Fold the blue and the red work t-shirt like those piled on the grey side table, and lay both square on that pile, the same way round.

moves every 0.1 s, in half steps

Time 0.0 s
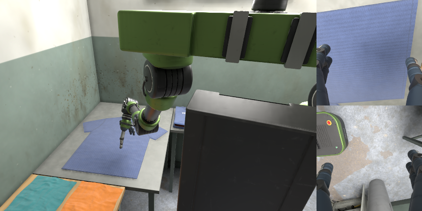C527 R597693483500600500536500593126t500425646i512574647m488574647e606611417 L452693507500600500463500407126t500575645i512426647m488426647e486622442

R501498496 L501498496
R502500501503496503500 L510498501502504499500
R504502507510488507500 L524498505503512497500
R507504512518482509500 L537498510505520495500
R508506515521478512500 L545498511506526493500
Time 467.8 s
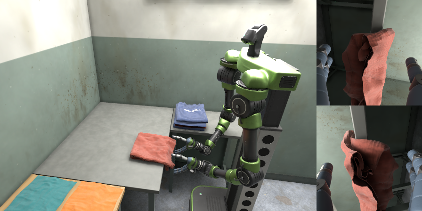C527 R537740552402517513517598498126t500425646i512574647m488574647e644692587 L531739500402517513483401502126t500575645i512426647m488426647e620693434

R502508501 L504510499
R504510499 L502508501
R504510499 L502508501
R504508499 L502508501
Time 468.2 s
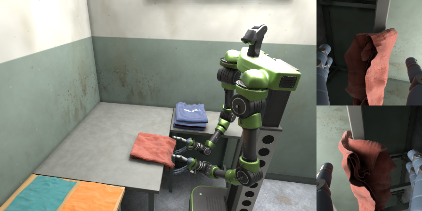C527 R537741552402517513517599498126t500425646i512574647m488574647e644692587 L532741500402517513483401502126t500575645i512426647m488426647e620693434

R502508499 L502508499
R502508501 L502508499
R502510501 L502508499
R502508501 L504508501
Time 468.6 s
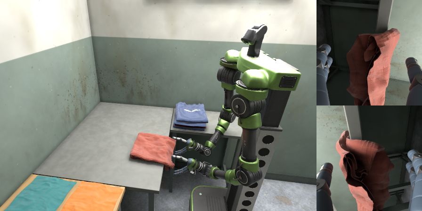C527 R537742552402517513517598498126t500425646i512574647m488574647e643693587 L532742500402517513483401502126t500575645i512426647m488426647e619693435

hold
R502502499
hold
hold
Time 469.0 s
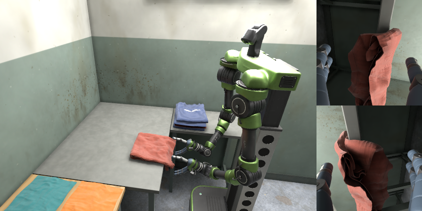C527 R538743552402517513517598498126t500425646i512574647m488574647e642693587 L532743500402517513483401502126t500575645i512426647m488426647e619693435

hold
R498500499501500502500 L496500499501500502500
R496500501501500504500 L492502500501500504500
R490500499502500507500 L487502501502500509500
R488500499502500509500 L485502500501500511500
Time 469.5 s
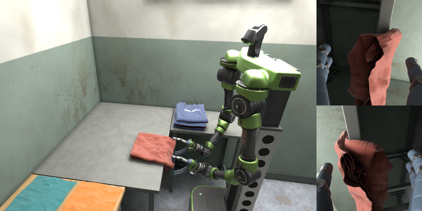C527 R537743552402516513515599498126t500425646i512574647m488574647e642693585 L531743500402515513485401502126t500575645i512426647m488426647e619694437

R482500497501500513500 L481502501503500513500
R480500498501500513500 L479502502502500515500
R476500497502500515500 L474502503502500515500
R473500499502500515500 L470502504501500517500
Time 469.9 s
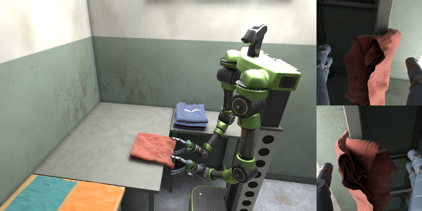C527 R534743551401509513509600499126t500425646i512574647m488574647e639694581 L528743501401507513493400501126t500575645i512426647m488426647e617695443

R471502498501500517500 L468502503501500517500
R471500500501500517500 L466502503501500517500
R469500500501500517500 L465500505501500517500
R468500501502500515500 L466500503501500517500
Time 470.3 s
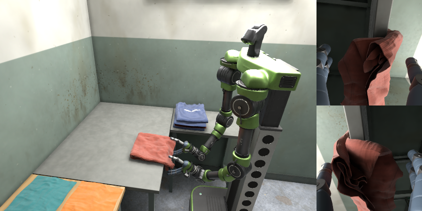C527 R529743551401500513500600500126t500425646i512574647m488574647e632696575 L523743501401498513502400500126t500575645i512426647m488426647e613696451

R468500501503500513500 L466500503502500515500
R471498500503500513500 L468498503503500513500
R475498501501500511500 L472498503503500511500
R479498500502500509500 L478498504502500509500
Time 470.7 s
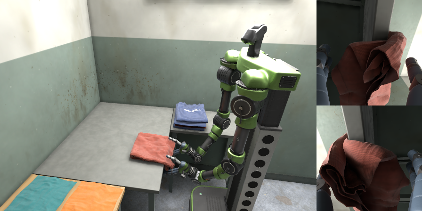C527 R525743552401492513492600501126t500425646i512574647m488574647e625697570 L517743502401490513510400499126t500575645i512426647m488426647e607697458

R487498501500500506500
L493498502
L498498499
hold
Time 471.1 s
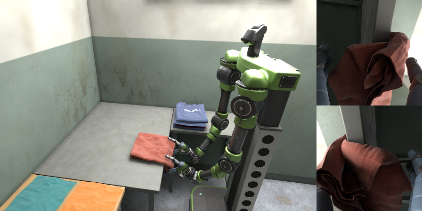C527 R523743552401490513490599501126t500425646i512574647m488574647e622697568 L515743502402488513512401498126t500575645i512426647m488426647e604697461

hold
hold
R502496501t500505500i500495500m500495500 L502496501t500495500i500505499m500505500
R502494501 L502494501
R502492501i500495500 L502492501t500495500m500504500
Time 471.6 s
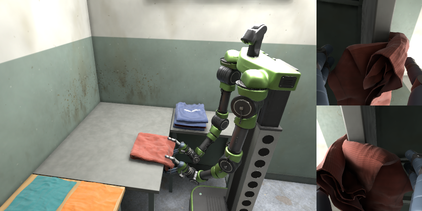C527 R523742552401490513490599501123t500429646i512569647m488569647e622697568 L515743502402488513512401498122t500571646i512431647m488431647e605697461

R501492498t500503499i500496499m500496499 L500490500t500495500i500504500m500504500
R501492498501500498500t500504500i500496500 L500490500t500495500i500505500m500504500
R502490499t500504500i500495500m500496500 L500490500t500495500i500505500m500504500
R502490501t500505500i500495500m500495500 L502490501501500498500t500495500i500505500m500504500
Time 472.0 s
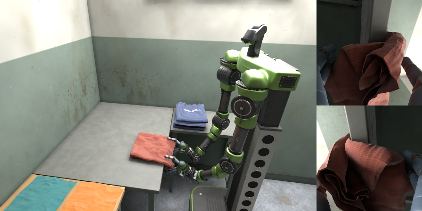C527 R523741552401490513490600501114t500434646i512564647m488565647e624697569 L515741502402488513512401498111t500564646i512437647m488436647e606697459

R502492501i500495500m500495500 L502490499t500495500i500505500m500504500
R502492501t500504500i500495500m500495500 Lt500495500i500505500m500504500
R502492501499500498500t500504500i500495500m500495500 L502492499499500498500t500496500i500505500m500504500
R502492499t500504500i500495500m500495500 L504492499t500496500i500505500m500504500
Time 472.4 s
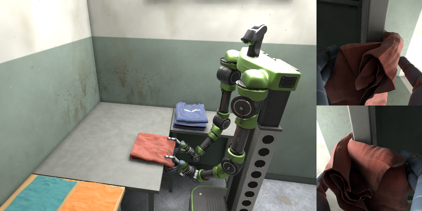C527 R523740552401491513491600501103t500439646i512558647m488559647e626697570 L515740502401489513510401498100t500559646i512442647m488440647e608697458

R504492499t500504500i500495500m500495500 L506492500499500498500t500495500i500505500m500504500
R506494500501500496500t500504500i500495500m500495500 L508494500499500496500i500505500m500504500
R508494500501500496500t500504500i500495500m500495500 L511496499t500495500i500505500m500504500
R511494499499500496500t500504500i500495500m500495500 L513494499501500496500t500495500i500505500m500504500
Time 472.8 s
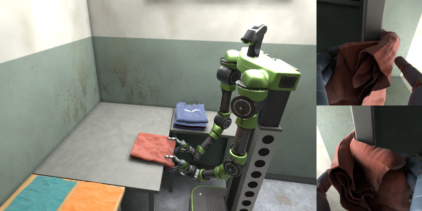C527 R523739552401493513493600501092t500443646i512552646m488553647e628697571 L516739502401491513508400499090t500553646i512448647m488445647e610697455

R511494497499500496500t500504500i500495500m500495500 L513496497499500496500t500495500i500505500m500504500
R513494497499500496500t500504500i500495500m500495500 L515494498499500496500t500495500i500505500m500504500
R513494497499500496500t500504500i500495500m500495500 L515496498499500496500t500495500i500505500m500504500
R513494499499500496500t500504500i500495500m500495500 L515494498499500496500t500495500i500505500m500504500
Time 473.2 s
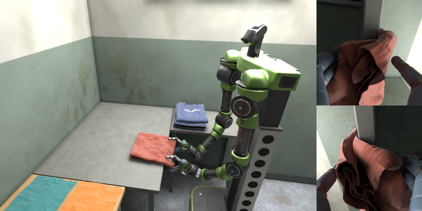C527 R525738551401496513496600500082t500448646i512546646m488547646e631696573 L518739502401494513506400499079t500548646i512454646m488449647e613697453

R513494499500500494500t500504500i500495500m500495500 L515496498500500494500t500495500i500505500m500504500
R513494499t500504500i500495500m500495500 L513494497t500495500i500505500m500504500
R513494497500500494500t500504500i500495500m500495500 L513494499499500496500t500495500i500505500m500504500
R513494497t500504500i500495500m500495500 L513494497499500496500t500495500i500505500m500504500
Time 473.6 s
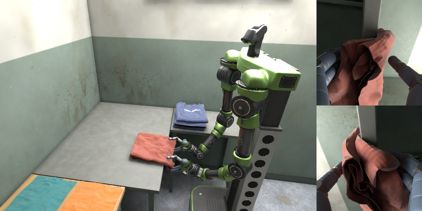C527 R527738551401499513499600500072t500453646i512541646m488542646e634696575 L520738501401497513503400500068t500542646i512459646m488454647e615696450

R513494499499500496500t500505500i500495500m500495500 L513494499499500496500t500495500i500505500m500505500
R511492499499500496500i500495500m500495500 L513494499499500496500t500495500i500505500m500505500
R511492499499500496500t500505500i500495500m500495500 L511494499499500496500t500495500i500505500m500505500
R511492499500500494500t500505500i500495500m500495500 L511494497499500496500t500495500i500505500m500505500
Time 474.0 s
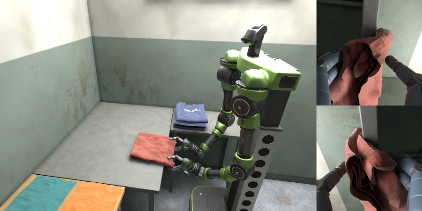C527 R528737551401502513502600500061t500458646i512536646m488536646e637695578 L522738501401500513500400500057t500536646i512464647m488459647e617696447

R511494499t500505500i500495500m500495500 L511492499500500494500t500495500i500505500m500505500
R511492499499500496500t500505500i500495500m500495500 L511492499t500495500i500505500m500505500
R511494499499500496500t500505500i500495500m500495500 L511492499500500494500t500495500i500505500m500505500
R509492498499500496500t500505500i500495500m500495500 L511492497t500495500i500505500m500505500
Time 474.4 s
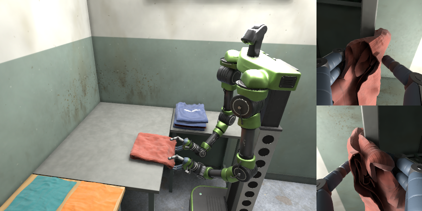C527 R530736551401504513504600499050t500464646i512530647m488531647e639694580 L523736501401503513497400500046t500530646i512470647m488464647e619695444

R509492498499500496500t500505500i500495500m500495500 L511492499499500496500t500495500i500505500m500505500
R506492500499500496500t500505500i500495500m500495500 L511492499499500496500t500494500i500505500m500505500
R509492498499500496500t500505500i500495500m500495500 L509492498500500494500t500495500i500505500m500505500
R509492498499500496500t500506500i500495500m500495500 L509490498500500494500t500495500i500505500m500506500
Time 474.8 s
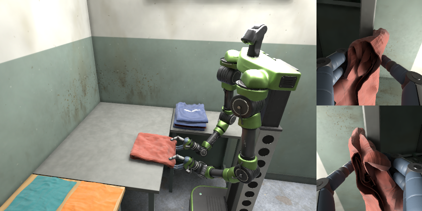C527 R531735551401507513507600499039t500469646i512524647m488525647e641694582 L525735501401506513494400500034t500524646i512475647m488470647e620694441

R509492498499500496500t500506500i500495500m500495500 L508490500500500494500t500494500i500505500m500506500
R506490500499500496500t500506500i500495500m500495500 L508490500t500494500i500505500m500506500
R506490500t500506500i500495500m500495500 L506492500499500496500t500494500i500505500m500506500
R506490500499500496500t500506500i500495500m500495500 L506490500499500496500t500494500i500505500m500506500
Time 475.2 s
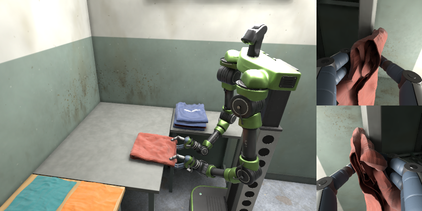C527 R532734550401509513509600498026t500477646i512519647m488520647e643693584 L526734501401508513492400501021t500517646i512481647m488476647e621694438

R504492499t500506500i500495500m500495500 L504492499499500496500t500494500i500505500m500506500
R504492499501500496500t500506500i500495500m500495500 L506492500499500496500t500494500i500505500m500506500
R504492499t500506500i500495500m500495500 L504492499t500494500i500505500m500506500
R504492499501500496500t500506500i500495500m500495500 L504490499499500496500t500494500i500505500m500506500
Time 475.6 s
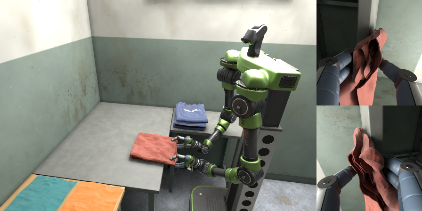C527 R533733550401511513511599499014t500483646i512514647m488515647e644693585 L527733501401511513489401501011t500512646i512486647m488482647e622693436

R504492499t500506500i500495500m500495500 L504490499t500493499i500506499m500507499
R504490501499500498500t500506500i500495500m500494500 L504490499501500496500t500492499i500506499m500507499
R504492501499500498500t500507500i500494500m500494500 L504492499t500497498i500507499m500507499
R504492501499500498500t500508499i500494499m500493499 L504492499t500497498i500502499m500507499
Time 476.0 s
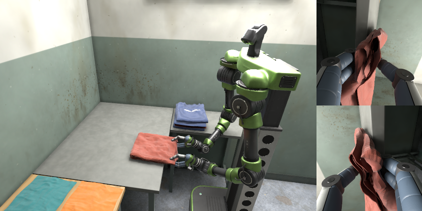C527 R533731550402513513513599498007t500487647i512511648m488512648e645692586 L527732501402513513487401501007t500511647i512487648m488486648e623693435

R502492499t500503499i500493499m500492499 L504492499499500498500m500508499
R502494499501500498500t500503498i500492499m500496499 Lm500508499
Ri500491498 Lt500496499m500508499
Rt500506498i500493498m500495498 L500498500t500496498m500504498
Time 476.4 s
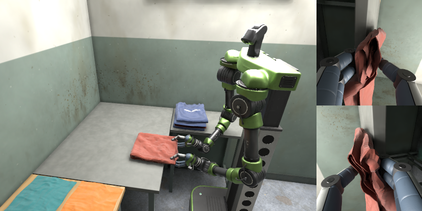C527 R533731550402514513514599498007t500485647i512507648m488511648e646692587 L527731501402514513486401502008t500512647i512486647m488489648e623692433

Rt500517492i500488494m500486494 Lt500484493i500511496m500512495
Rt500528485i500480489m500478489 Lt500473485i500520491m500520489
Rt500536478i500474484m500472484 Lt500466478i500526487m500527485
Rm500472485 Lt500467479
Rt500534479 Lm500526486
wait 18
R499490502499500496500 L500490500501500496500
R498482501498500491500 L498482499500500492500
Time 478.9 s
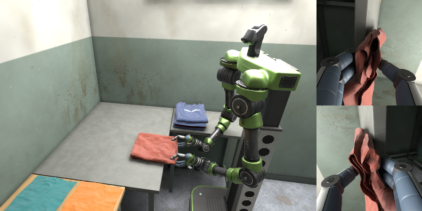C527 R533730550402515513515599498004t500487646i512507647m488509647e646692587 L527730501402515513485401502004t500510646i512488646m488490647e623692433

R496474501497500487500 L496474499500500485500
R496470501496500484500 L494470498499500483500
R493466502497500482500 L494466500499500481500
R493464502495500480500 L492462500499500481500
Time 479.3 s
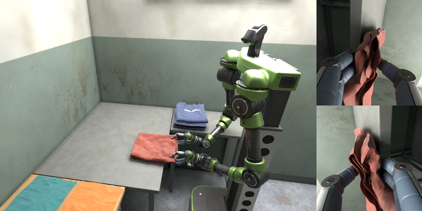C527 R532726551404524513523597497004t500487646i512507647m488509647e649690590 L526726501404524513476403502004t500510646i512488646m488489647e626691430

R489462501496500478500 L491460502498500479500
R489460501496500476500 L489458501498500477500
R487458503496500476500m500473486 L487456501499500475500
R487456503495500474500 L487454501499500475500
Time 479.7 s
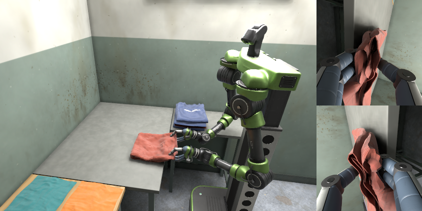C527 R530720551408536512536593494004t500488646i512507647m488509647e653688591 L524720501407536512464407503004t500510646i512488646m488489647e629689427

R485454502495500474500 L485452502499500473500m500527486
R483452501496500472500 L483452501497500472500
R481452501496500472500 L481452503498500470500t500469480
R479450502494500469500 L479450502498500470500
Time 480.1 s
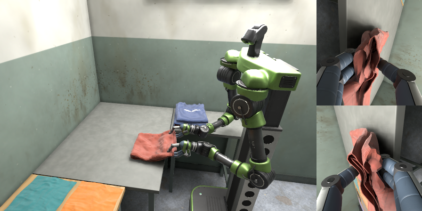C527 R528714552414550512550586492004t500488646i512507647m488509648e655688590 L522713501414550511450414504004t500509645i512488646m488488648e632688427

R475450501494500469500 L476448504499500468500
R472448503494500469500 L474448505499500468500
R470448502495500467500 L470448504499500466500
R468446503495502467500 L467448505499500466500
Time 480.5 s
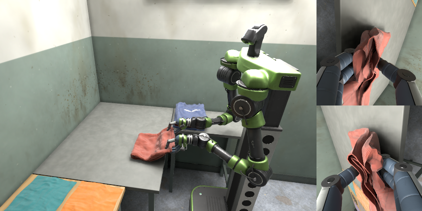C527 R523706552424565510564576488004t500488645i512508648m488510648e654690585 L517706501424564510436424505004t500509645i512487647m488488648e632690433

R466448503495500467500m500472485 L465448505497500466500
R464450502495500465500 L465450507497500466500
R464452502495500465500 L465450507497500466500t500470481
R462452502493500465500 L465452507498500464500
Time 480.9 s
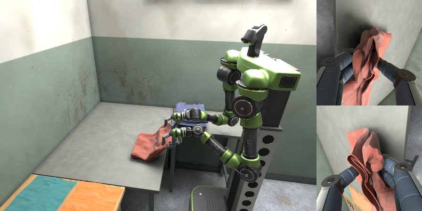C527 R518699553437577509576563485003t500489645i512508648m488510648e644694577 L512699502437577508423437505004t500509645i512487647m488488648e625694443

R462454502493500465500t500532481 L463454506498500464500
R462456502495500465500 L463456506498500464500
R462456502495500465500 L463458506497500466500
R462458502495500465500 L463458506497500466500
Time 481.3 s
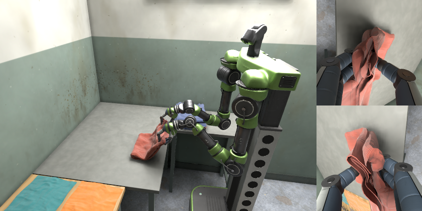C527 R512693553453588506586548483003t500489645i512508648m488510648e626697569 L506692503453588507412452506004t500508644i512487647m488487648e611697456

R462460504495500465500 L463460506495500467500
R463460504495500467500 L463460506497498468500
R463462504497502468500 L462462504497498468500
R463464506496502470500 L462462504496498470500t500471482
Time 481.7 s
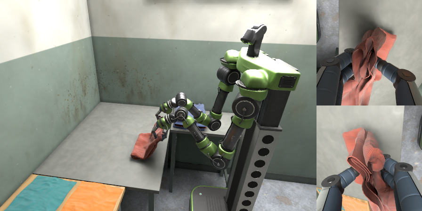C527 R506687554469595504593531481003t500489645i512509648m488511648e606696564 L500687504469595505405469506004t500508644i512487647m488487648e594696466

R463466504496502470500 L463466504496498470500
R463468504496502472500 L463468504497498472500
R465468505497502474500 L465470505497498472500
R465470505497502474500 L466470503497498474500
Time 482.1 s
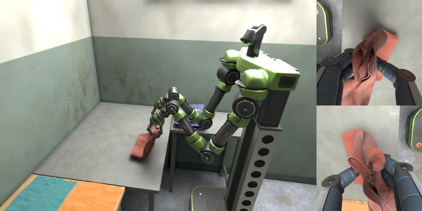C527 R500683555484599502597516480003t500490645i512509648m488511649e589691562 L494683505484599502401484506004t500507644i512486647m488487649e578691474

R468474503496502476500 L468472503498498477500
R468476503496502476500 L468476503498498477500
R470478504498502479500 L470478504498500479500
R472480504497500481500 L472480503497500481500m500530484
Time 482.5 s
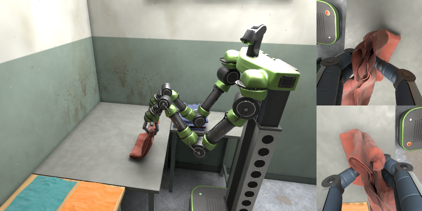C527 R495679555496600500598503479003t500490644i512509648m488511649e577685561 L489679505496600501400496505003t500507644i512486647m488486649e566685478

R474482503499500483500 L476482504499500483500
R479484502498500485500 L479484502498498485500
R485488500 L485488502499498489500
R494492500500500494500 Lt500472483
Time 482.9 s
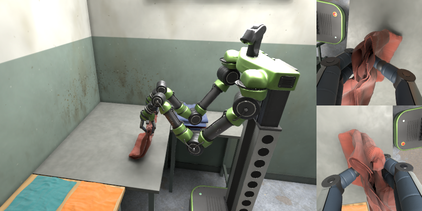C527 R492677556504600499598496479003t500490644i512509648m488511649e569681561 L486677506504600500400504505003t500507643i512486647m488486649e559681480

hold
hold
hold
hold
hold
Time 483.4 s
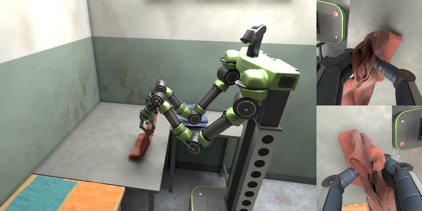C527 R492677556505600500598495479003t500490644i512509648m488511649e568680561 L486677506505600500400505504003t500507643i512486647m488486649e558680480

R502494501 L502492499
R502484501e498484501 L502484499e498484499
R502470501e498470501 L502470499e498470499
R502458499e498456499 L502458501e498456499
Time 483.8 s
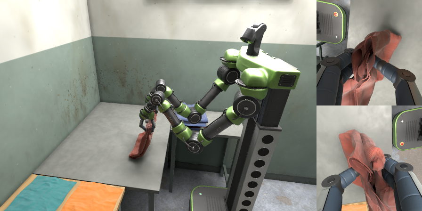C527 R492675556505600500598495479003t500490644i512509648m488511649e568678561 L486674506505600500400505504003t500507643i512486647m488486649e558678480

R502446499e496448501 L504446501e498448501
R502436499e492440500 L504436501e493440502
R502430501e490436499 L502430499e491436504
R502432501e492436500 L502432499e493436502
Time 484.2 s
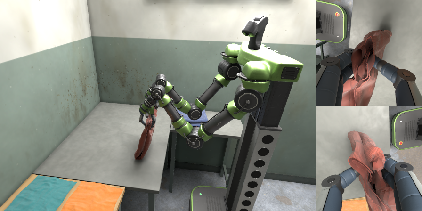C527 R492665556505600500598495479003t500490644i512509648m488511649e567670560 L486665506505600500400505504003t500507643i512486647m488486649e557670480

R502436501e496438501 L502436499e496438501
R504440499e498440501 L502440499e498440501
R504442499e498442499 L502442501e498442499
R504442499e498442501 L502442501e498442501
